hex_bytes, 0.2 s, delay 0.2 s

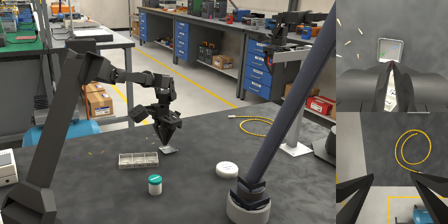R 433 315 1134, 1 100 -4, -88 -1 -47, 66. L -10 471 845, 0 100 -1, 53 -1 -85, 2. Camera 513, 0 40 92, 100 -1 0

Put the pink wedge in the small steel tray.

8008008008008008000008087F981B80C8017FAF99
